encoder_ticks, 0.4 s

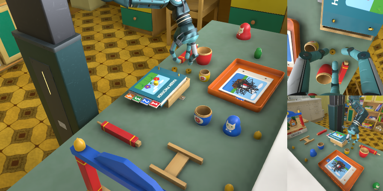R joints 43 7 72 -39 -66 -103, 299 -289 83, -1 1 -100, 30 95 1, 40, tips 0 -28 152, 25 14 152, -25 14 152. Torso joints 837. Base. Camera -541 -765 670, 59 51 -63, 61 -79 -7
2534,2132,2867,1600,1295,872,40,0,-28,152,25,14,152,-25,14,152,837,0,0,2048

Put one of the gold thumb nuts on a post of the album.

2519,2195,2700,1564,1382,949,40,0,-28,152,25,14,152,-25,15,152,837,0,0,2048
